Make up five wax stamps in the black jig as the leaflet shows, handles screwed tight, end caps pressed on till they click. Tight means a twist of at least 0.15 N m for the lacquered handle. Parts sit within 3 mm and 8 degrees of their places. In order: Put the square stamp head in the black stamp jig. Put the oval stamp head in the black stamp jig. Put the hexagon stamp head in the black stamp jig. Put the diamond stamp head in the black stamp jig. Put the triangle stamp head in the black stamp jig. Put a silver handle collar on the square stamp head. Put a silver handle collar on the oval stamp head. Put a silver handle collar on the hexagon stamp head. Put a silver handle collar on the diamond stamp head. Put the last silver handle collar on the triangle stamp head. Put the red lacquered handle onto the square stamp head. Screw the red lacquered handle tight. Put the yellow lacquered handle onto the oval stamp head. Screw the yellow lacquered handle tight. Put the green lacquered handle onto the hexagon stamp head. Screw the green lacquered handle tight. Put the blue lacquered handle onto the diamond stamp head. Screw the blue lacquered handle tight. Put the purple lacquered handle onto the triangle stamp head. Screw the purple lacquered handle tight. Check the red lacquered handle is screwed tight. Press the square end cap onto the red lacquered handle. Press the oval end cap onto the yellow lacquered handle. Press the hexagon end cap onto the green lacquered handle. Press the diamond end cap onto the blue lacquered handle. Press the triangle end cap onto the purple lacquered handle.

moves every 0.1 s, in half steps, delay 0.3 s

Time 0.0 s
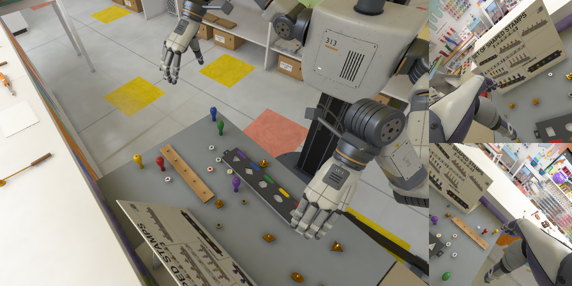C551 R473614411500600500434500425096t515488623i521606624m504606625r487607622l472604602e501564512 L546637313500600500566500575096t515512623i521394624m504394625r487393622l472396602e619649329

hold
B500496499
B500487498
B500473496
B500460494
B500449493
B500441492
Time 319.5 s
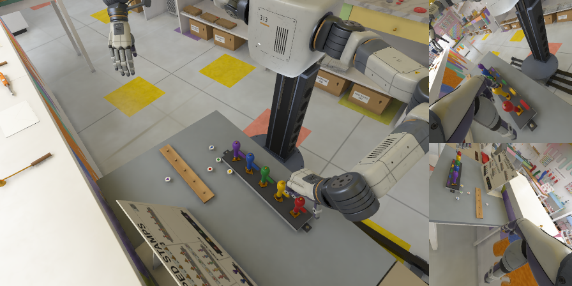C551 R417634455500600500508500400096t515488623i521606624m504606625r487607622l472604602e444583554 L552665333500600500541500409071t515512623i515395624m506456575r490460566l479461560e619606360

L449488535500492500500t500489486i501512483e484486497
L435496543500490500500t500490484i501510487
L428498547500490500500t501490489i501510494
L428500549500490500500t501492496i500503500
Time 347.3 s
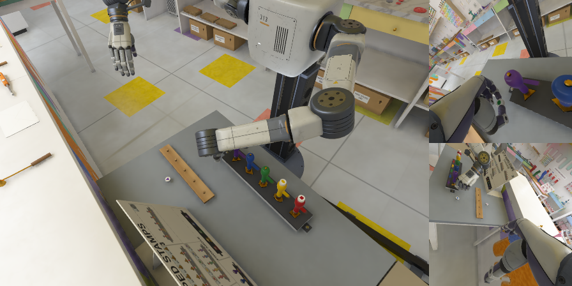C551 R417634455500600500508500400096t515488623i521606624m504606625r487607622l472604602e444583554 L493685387500600500497500400005t518468606i518440608m507456566r491460559l479460554e565615362

L544440467500508500500m500499499r500499499l500499499
L545468467500508500500
L545488465501506497500
L545500465501506497500i501506497m500499499r500499499
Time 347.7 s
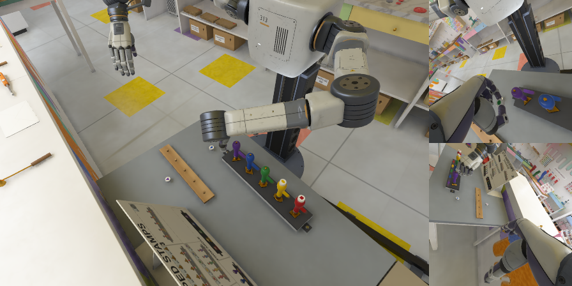C551 R417634455500600500508500400096t515488623i521606624m504606625r487607622l472604602e444583554 L500666382500600500494500400005t518468606i518440608m507456564r490459558l479459552e572604360

L543502465500506500500e534496494
L545502467500508500500
L545500467499508498500
L545500467499506498500
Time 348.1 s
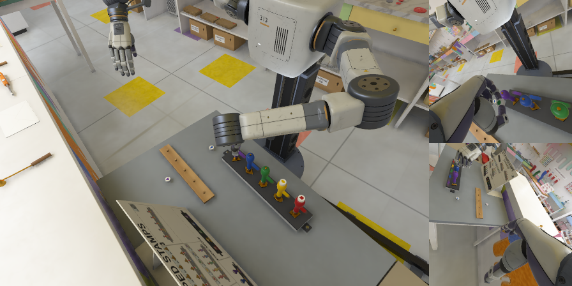C551 R417634455500600500508500400096t515488623i521606624m504606625r487607622l472604602e444583554 L509663375500600500489500401006t518468606i518440608m506455563r490458556l478458551e581603358

L545500467500506500500
L545500467500508500500e535498498
L545500467500508500500e529496498
L540504469500506500500e527500499
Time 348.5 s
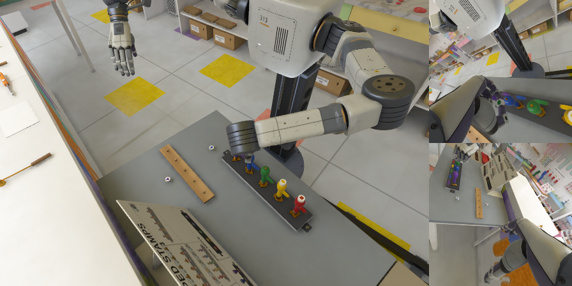C551 R417634455500600500508500400096t515488623i521606624m504606625r487607622l472604602e444584554 L518663369500600500485500401006t518468606i518440608m506455562r490458556l478458551e588603357

L535510473499504498500e521504499
L522518484
L510522492500502500500
L503518497
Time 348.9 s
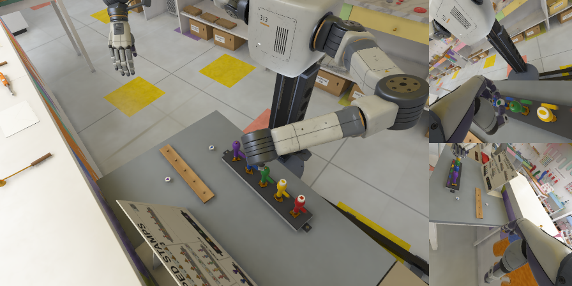C551 R417634455500600500508500400096t515488623i521606624m504606625r487607622l472604602e444583554 L528664362499600500479500402006t518468606i518440608m506455562r490458556l478458551e595603357

hold
hold
hold
L501502502502500499500
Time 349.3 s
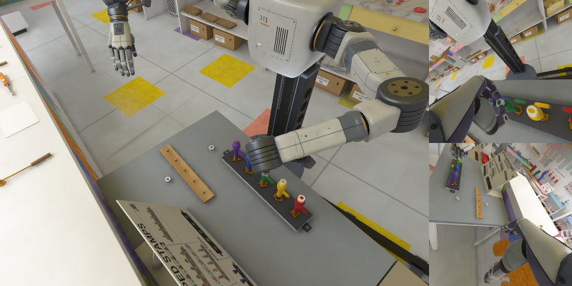C551 R417634455500600500508500400096t515488623i521606624m504606625r487607622l472604602e444583554 L530667360500600500478500402006t518468606i518440608m506455562r490458556l478458551e597604357

L501506502506502500500
L500510500
L500510500502500499500
L500510500
L500510500
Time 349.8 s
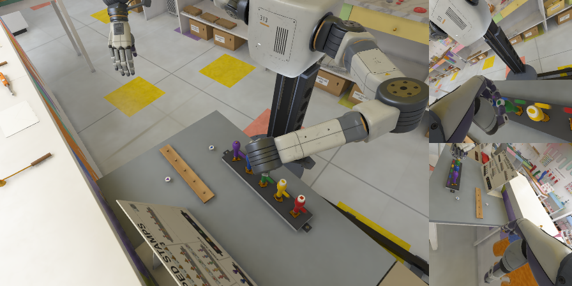C551 R417634455500600500508500400096t515488623i521606624m504606625r487607622l472604602e444583554 L530668360500600502477502403006t518468606i518440608m506455562r490458556l478458551e597605357

L500510500
L500512500
hold
hold
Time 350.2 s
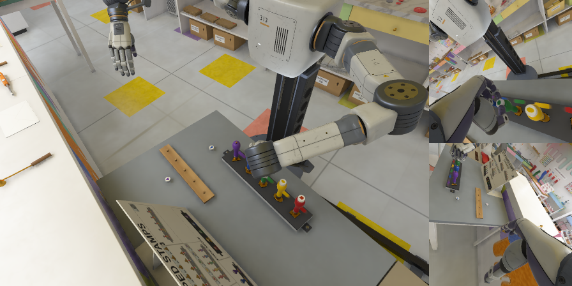C551 R417634455500600500508500400096t515488623i521606624m504606625r487607622l472604602e444583554 L530670360500600503477503403006t518468606i518440608m506455562r490458556l478458551e596606357

L500496500
L500490500
L500490500
hold
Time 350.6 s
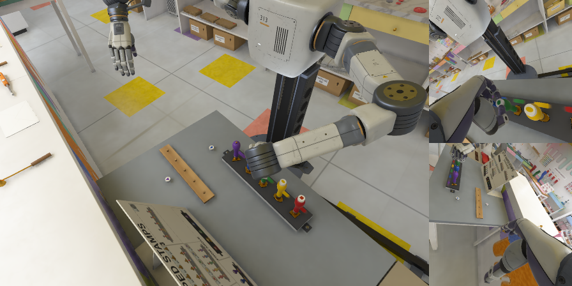C551 R417634455500600500508500400096t515488623i521606624m504606625r487607622l472604602e444583554 L530671360500600503477503403006t518468606i519440608m506455562r490458556l478458551e596607357

hold
L500498500
hold
hold
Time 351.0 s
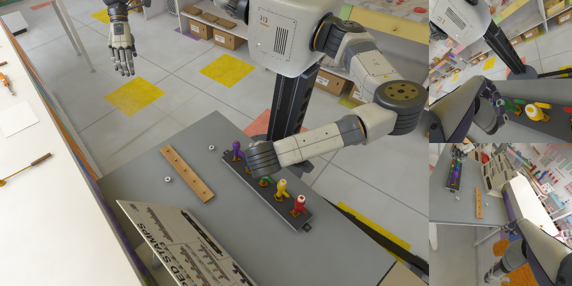C551 R417634455500600500508500400096t515488623i521606624m504606625r487607622l472604602e444583554 L530669360500600503477503403006t518468606i519440608m506455562r490458556l478458551e596606357

L500502500
L500506500
L500506500
L500504500
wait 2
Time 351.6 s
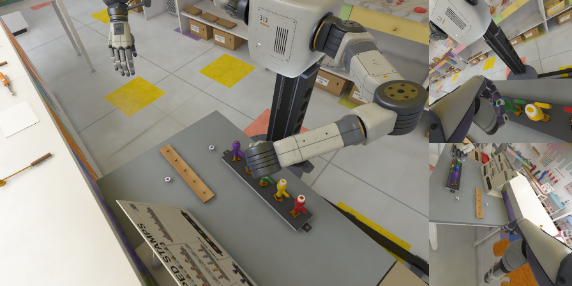C551 R417634455500600500508500400096t515488623i521606624m504606625r487607622l472604602e444583554 L530670360500600503478503403006t518468606i519440608m506455562r490458556l478458551e596607357

hold
Lt500499499i500503498
Lt501500500i500501500
Lt500502500i500498500
Lt500505500i500496500
Lt499508500i499491499m500501503r500501502l500501501
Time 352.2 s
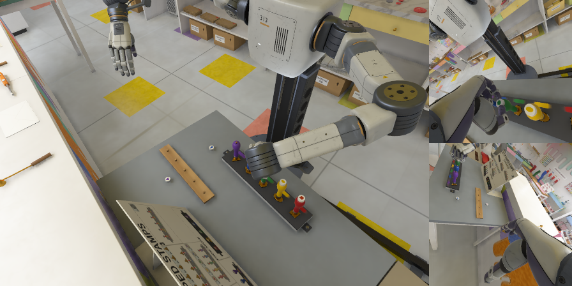C551 R417634455500600500508500400096t515488623i521606624m504606625r487607622l472604602e444583554 L530670360500600503477503403006t518468606i518440608m506455562r490458556l478458551e596607357

Lt499507500m500501506r500503503l500502504
Lt499502500i499496500r500501506l500501503
Lm500500506l501501505
L499492503i500501500m500500506r500501503l501501504
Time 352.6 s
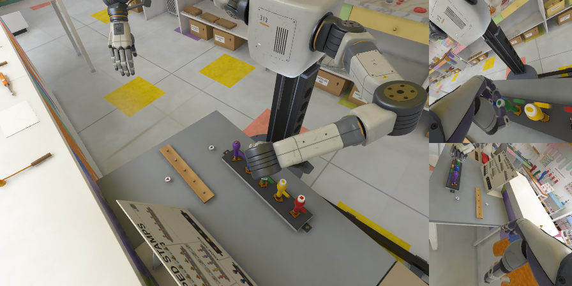C551 R417634455500600500508500400096t515488623i521606624m504606625r487607622l472604602e444583554 L530670360500600503477503403014t518473607i518435608m506455563r490458557l478458551e596607357

L497476503m500501505r500500502l501501504e501484502
L488468513500498500500r500500502l500500502e494480502
L472476527500494500500r500499503e488486502
L456488543500492500500m500500501r500500502l500500501e473494501
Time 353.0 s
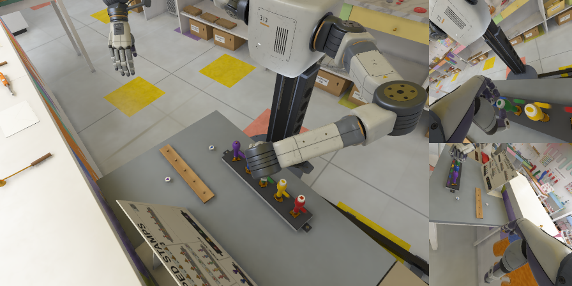C551 R417634455500600500508500400096t515488623i521606624m504606625r487607622l472604602e444583554 L530670360500600503478503403018t517476607i517431608m506456570r490460562l479460556e596607357

L444496552498490501500e465496502
L441500555497488499500r500500501e461496503
L439500560500488500500e457496505
L441500560500488500500e453496506
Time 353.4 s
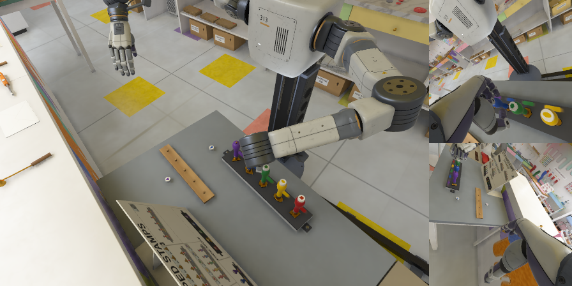C551 R417634455500600500508500400096t515488623i521606624m504606625r487607622l472604602e444583554 L525665366500600503481503402016t517475607i517431608m506457574r490460565l479461559e593604357

L440500558498488501500e456498507
L440498558498488501500e452500509
L441500560501490502500e453498511
L440510558501488502500e447500513
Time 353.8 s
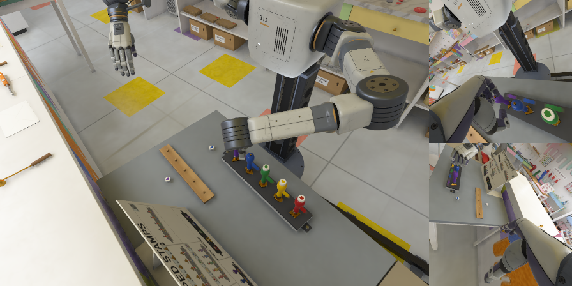C551 R417634455500600500508500400096t515488623i521606624m504606625r487607622l472604602e444583554 L514665376500600502488502401017t517475607i517431608m506457574r490460566l479461560e584603358

L440526558498488501500
L442548557498488501500
L445572554498490501500e445534518
L455586542501492502500e453540517
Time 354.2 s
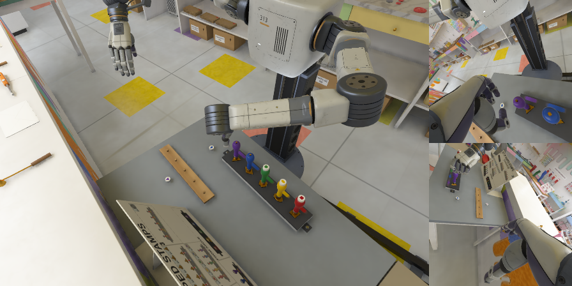C551 R417634455500600500508500400096t515488623i521606624m504606625r487607622l472604602e444583554 L499666389500600501497501400017t517475607i517431608m506457574r490460566l479461560e574602360

L472590527501494502500e464546513
L488578513e479540507
Re500502500 L497554503e491530505
L499532498
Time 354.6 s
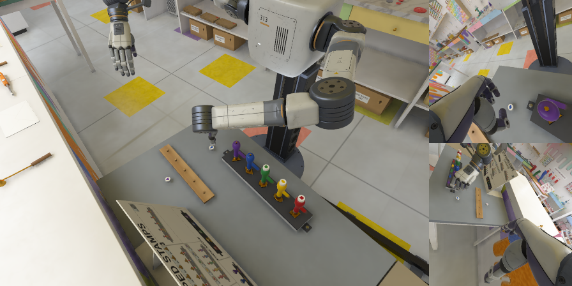C551 R417634455500600500508500400096t515488623i521606624m504606625r487607622l472604602e444583554 L488679400501600500505500400017t517475607i517431608m506457574r490460566l479461560e562609364

hold
hold
hold
L502500499
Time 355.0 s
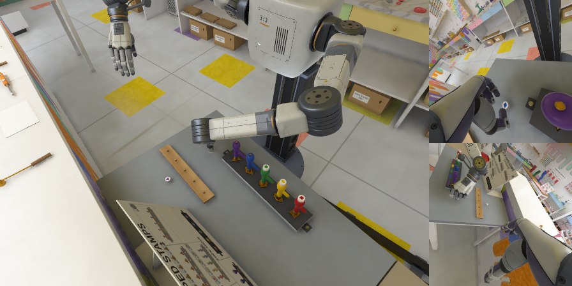C551 R417634455500600500508500400096t515488623i521606624m504606625r487607622l472604602e444583554 L486691402500600500506500400017t517475607i517431608m506457574r490460566l479461560e559616365

L502504499
L500512500
L500520500
L500524500
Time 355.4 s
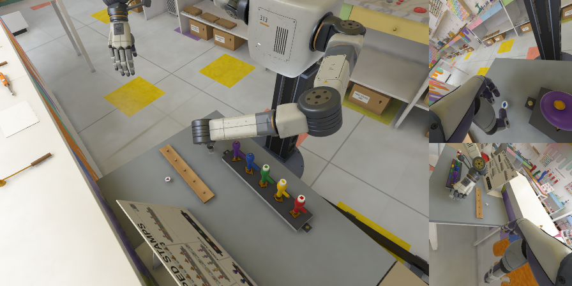C551 R417634455500600500508500400096t515488623i521606624m504606625r487607622l472604602e444583554 L486692402500600500506500400017t517475607i517431608m506457574r490460566l479461560e559616365

L500524500
L500518500
L500510500
L501504502
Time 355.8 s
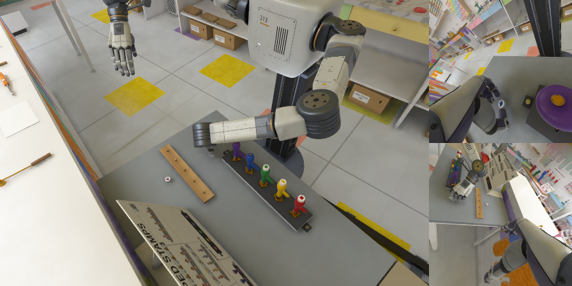C551 R417634455500600500508500400096t515488623i521606624m504606625r487607622l472604602e444583554 L486696402500600500506500400017t517475607i517431608m506457574r490460566l479461560e558618365

hold
hold
hold
Lt500495500i500505500
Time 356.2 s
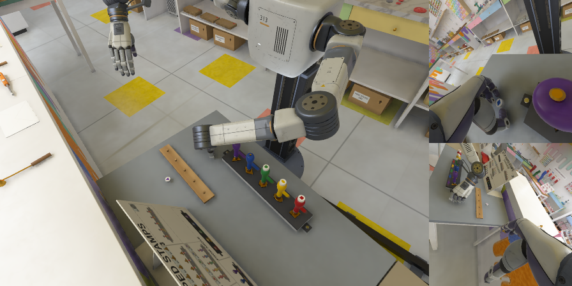C551 R417634455500600500508500400096t515488623i521606624m504606625r487607622l472604602e444583554 L486698402500600500506500400017t517475607i517431608m506457574r490460566l479461560e558620365

hold
Li500505500
Li501505500
Lt500499500i500505500
Lt501498500i501505500
Lt500501499i500501499
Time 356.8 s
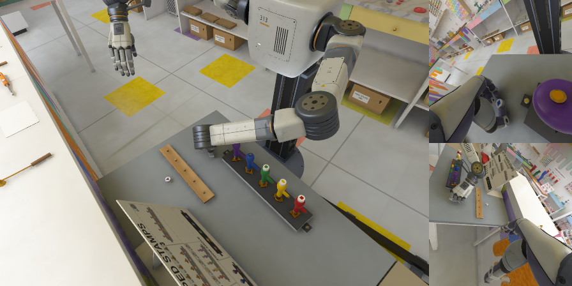C551 R417634455500600500508500400096t515488623i521606624m504606625r487607622l472604602e444583554 L486698402500600500506500400010t517471607i518436608m506457574r490460566l479461560e558620365

Lt500499498i500502498m500500499r500500499l500500499
Lt500496498i501504498m500500497r500500497l501500497
hold
L500498500i501504499m500500497r500500497
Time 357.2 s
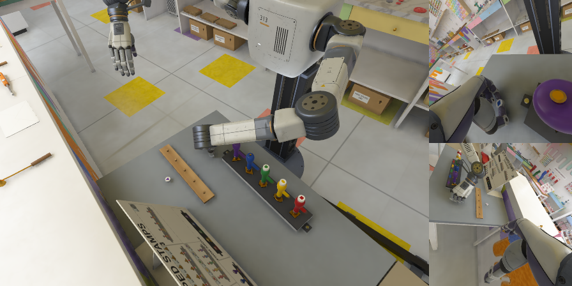C551 R417634455500600500508500400096t515488623i521606624m504606625r487607622l472604602e444583554 L486698402500600500506500400007t518470607i518439608m507457574r490460566l479461560e558620365

L500490500t501496499i501506498m500500497r500500497l500500497
L500478500m500500497
L500464500t500497498m500500497r500500497e503474497
L499442498500498500500m500500497r500500497l500499498e506460494
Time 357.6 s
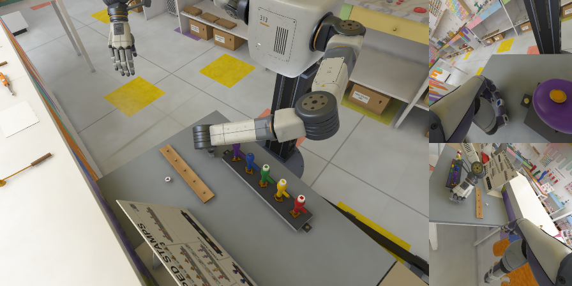C551 R417634455500600500508500400096t515488623i521606624m504606625r487607622l472604602e444583554 L486698402500600500506500400006t517469606i518439608m507456571r490460563l479461557e558620365

L502416495500496500500e518446491
L513398489500486500500m500500497r500499498l500499498
L524392479500472500500
L537404467500458500500e583438476
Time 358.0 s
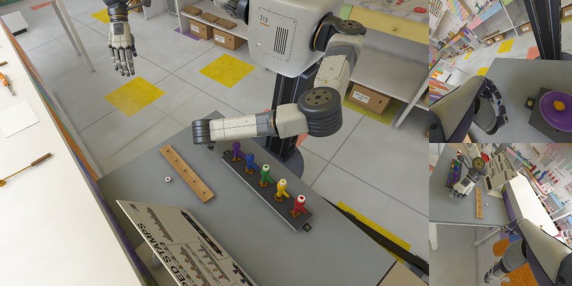C551 R417634455500600500508500400096t515488623i521606624m504606625r487607622l472604602e444583554 L486690402500600500506500400006t518469607i518439609m507456567r491460560l479460554e559615365

L543426461502450499500m500499498r499499499l500499499
L546452458502446499500
L546480458500446500500
L546496458500446500500r500499499e589478493
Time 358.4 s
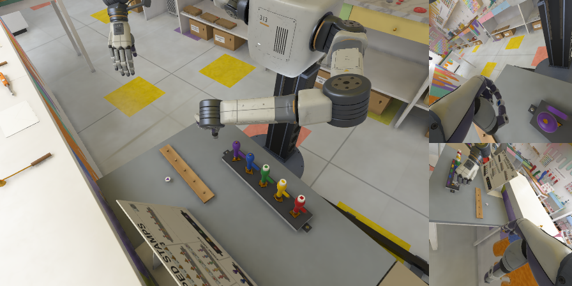C551 R417634455500600500508500400096t515488623i521606624m504606625r487607622l472604602e444583554 L491669398499600500524500403006t518469607i518439609m507456565r491459558l479459552e571602361

L547500460502446499500
L547500460500446500500
L547502460499446498500
L545500458500448500500
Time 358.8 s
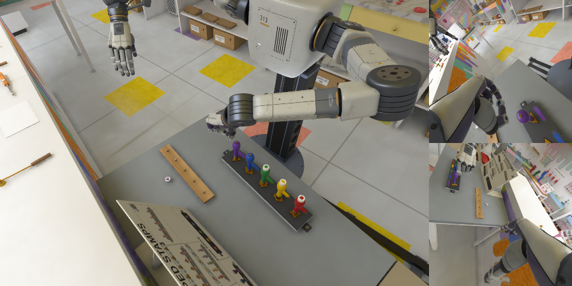C551 R417634455500600500508500400096t515488623i521606624m504606625r487607622l472604602e444583554 L501663389500600500560500420006t518468606i518439609m507455563r490459557l478459551e591596358

L545500458500448500500e576504511
L543502461500448500500e576518511
L542506464500452500500e568522512
L530510472500464500500e543526508
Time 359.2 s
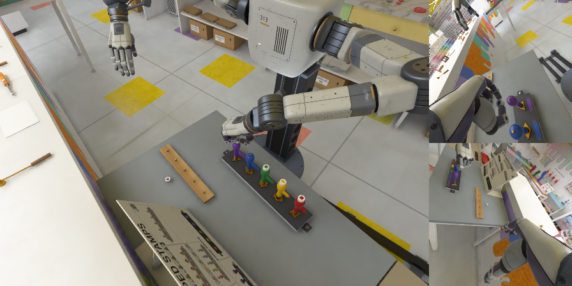C551 R417634455500600500508500400096t515488623i521606624m504606625r487607622l472604602e444583554 L511663381500600500586500449006t518468606i518439609m507455563r490458556l478459551e608593360

L516520486499480498500e524522502
L504522494499492498500
hold
L500504500
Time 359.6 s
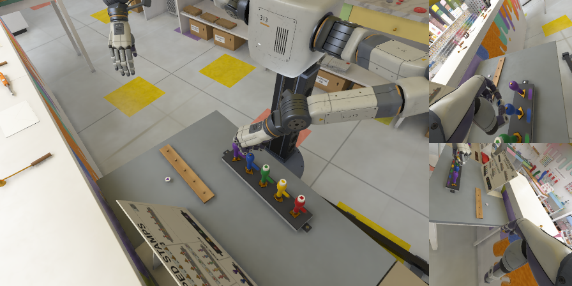C551 R417634455500600500508500400096t515488623i521606624m504606625r487607622l472604602e444583554 L518664374499600500597501477006t518468606i518439609m507455563r490458556l478459551e622598362

hold
hold
hold
L497504499499506503500
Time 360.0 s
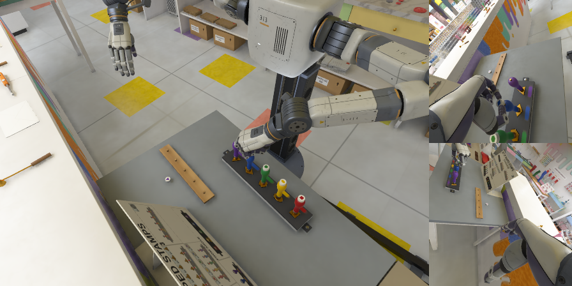C551 R417634455500600500508500400096t515488623i521606624m504606625r487607622l472604602e444583554 L520667373500600500599500483006t518468606i518439609m507455563r490458556l478459551e623600362

L497506499496510506500t499498499i501506496r500499499
L500508500498508505500
L500508500
L500508500
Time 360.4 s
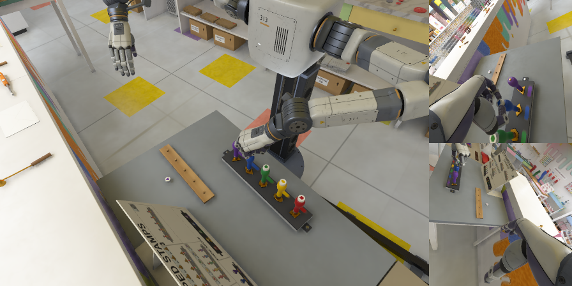C551 R417634455500600500508500400096t515488623i521606624m504606625r487607622l472604602e444583554 L520667373499600500598501482006t518468606i518439609m507455563r490458556l478459551e623600362

L500510500
L500512500
L500514500
hold
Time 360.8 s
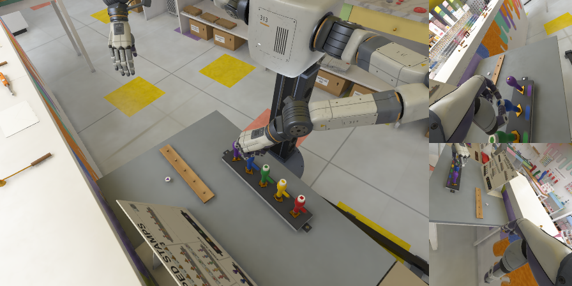C551 R417634455500600500508500400096t515488623i521606624m504606625r487607622l472604602e444583554 L519669373497600499598503478006t518469607i519439608m507455563r490457556l478459551e623601362

hold
L499498498
L499490498
hold
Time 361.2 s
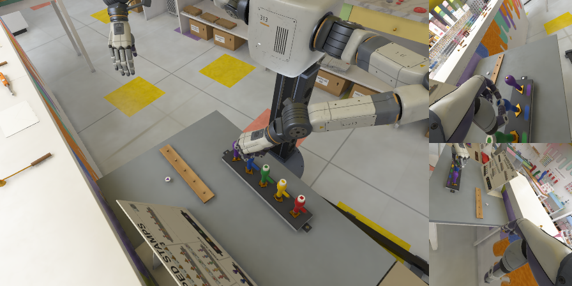C551 R417634455500600500508500400096t515488623i521606624m504606625r487607622l472604602e444583554 L519671373497600498598503478006t518469606i519439608m507455563r490457556l478459551e623602361

hold
L501496502
hold
hold
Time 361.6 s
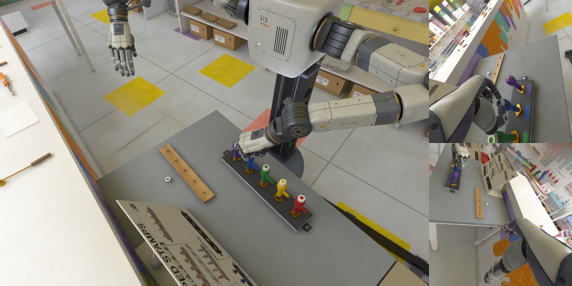C551 R417634455500600500508500400096t515488623i521606624m504606625r487607622l472604602e444583554 L519670372497600499598502478006t518469607i519439608m507455563r490457556l478459551e623601361

hold
L500504500
L500506500
L500506500
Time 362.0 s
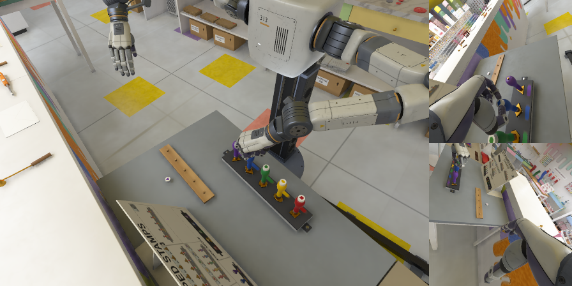C551 R417634455500600500508500400096t515488623i521606624m504606625r487607622l472604602e444583554 L519669373497600499598502478006t518469607i519439608m507455563r490457556l478459551e623601362

L500504500
hold
hold
L500502500t500499499i500503498
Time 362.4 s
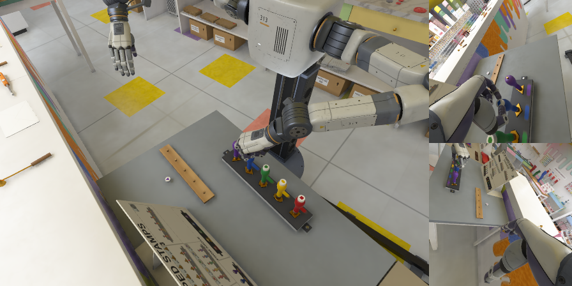C551 R417634455500600500508500400096t515488623i521606624m504606625r487607622l472604602e444583554 L519670373497600499598502478006t518469607i519439608m507455563r490457556l478459551e623602361

Lt500499500i500501500
Lt500502500i500498500
Lt500505501i500496500
Lt499509501i499492499m500501503r500501502l500501502
Lt500506500m500500506r500503503l500501504
Lt500502499i499496500m500502507r500502506l500501503
Lt500499499m500500506r500501504l501501505
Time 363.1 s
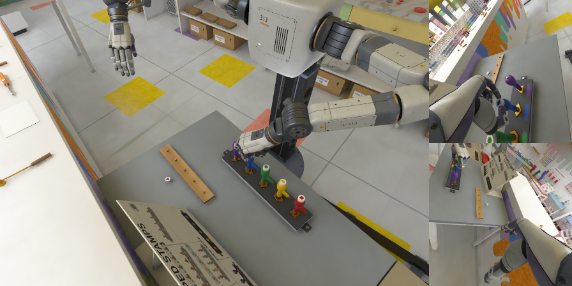C551 R417634455500600500508500400096t515488623i521606624m504606625r487607622l472604602e444583554 L519671373497600499598502478008t518470607i518438608m507455563r490457556l478459551e623602361

L498490501m500500505
L498470501r500500502l501501504
L487458498m500500502r500500502l500500502
L468460499r500500502
